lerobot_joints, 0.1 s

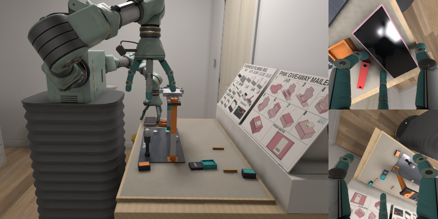R joints 128 68 -96 116 -119 142 86, 355 -358 336, 0 0 -100, -1 100 0, 142, tips 0 -80 147, 70 40 147, -70 40 147. L joints 99 69 -122 130 -127 82 -148, 347 334 34, 1 -1 -100, -99 12 -1, 91, tips 0 86 146, 40 -23 147, -24 -14 146. Torso joints 421. Base. Camera 391 -1045 455, 1 97 -25, 100 -1 1
{"right_j1.pos": 128.2, "right_j2.pos": 67.8, "right_j3.pos": -95.5, "right_j4.pos": 116.0, "right_j5.pos": -119.1, "right_j6.pos": 142.4, "right_j7.pos": 85.6, "right_grip.pos": 100, "right_thumb_x.pos": 0.0, "right_thumb_y.pos": -80.1, "right_thumb_z.pos": 146.8, "right_index_x.pos": 69.6, "right_index_y.pos": 40.4, "right_index_z.pos": 146.6, "right_middle_x.pos": -69.9, "right_middle_y.pos": 40.4, "right_middle_z.pos": 146.6, "left_j1.pos": 99.2, "left_j2.pos": 69.4, "left_j3.pos": -122.4, "left_j4.pos": 129.8, "left_j5.pos": -127.3, "left_j6.pos": 81.8, "left_j7.pos": -148.2, "left_grip.pos": 64, "left_thumb_x.pos": 0.0, "left_thumb_y.pos": 86.2, "left_thumb_z.pos": 145.7, "left_index_x.pos": 40.2, "left_index_y.pos": -23.3, "left_index_z.pos": 147.2, "left_middle_x.pos": -24.3, "left_middle_y.pos": -14.3, "left_middle_z.pos": 146.2, "t1.pos": 420.7, "forward.pos": 0.0, "left.pos": 0.0, "turn_left.pos": 0.0}

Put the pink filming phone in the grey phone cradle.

{"right_j1.pos": 128.2, "right_j2.pos": 67.9, "right_j3.pos": -95.5, "right_j4.pos": 116.0, "right_j5.pos": -119.1, "right_j6.pos": 142.4, "right_j7.pos": 85.6, "right_grip.pos": 100, "right_thumb_x.pos": 0.0, "right_thumb_y.pos": -80.1, "right_thumb_z.pos": 146.7, "right_index_x.pos": 70.2, "right_index_y.pos": 40.5, "right_index_z.pos": 146.6, "right_middle_x.pos": -70.1, "right_middle_y.pos": 40.4, "right_middle_z.pos": 146.6, "left_j1.pos": 99.2, "left_j2.pos": 69.4, "left_j3.pos": -122.4, "left_j4.pos": 129.9, "left_j5.pos": -127.3, "left_j6.pos": 81.8, "left_j7.pos": -148.1, "left_grip.pos": 61, "left_thumb_x.pos": 0.0, "left_thumb_y.pos": 78.7, "left_thumb_z.pos": 148.7, "left_index_x.pos": 40.0, "left_index_y.pos": -23.4, "left_index_z.pos": 147.1, "left_middle_x.pos": -24.9, "left_middle_y.pos": -14.6, "left_middle_z.pos": 146.2, "t1.pos": 420.7, "forward.pos": 0.0, "left.pos": 0.0, "turn_left.pos": 0.0}
